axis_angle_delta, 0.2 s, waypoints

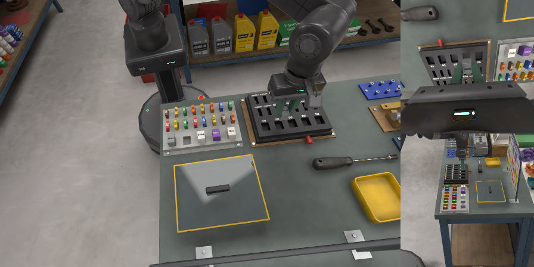R 626 336 109, -1 -1 -100, -12 -99 1, 21. Base. Camera 926 81 588, -52 3 -86, 21 97 -9

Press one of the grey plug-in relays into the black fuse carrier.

position: 0.7 5.4 -0.1; rotation: 0.72 -0.25 0.65 0.5; gripper: 0.0
base: 0.1 0.1 0.0
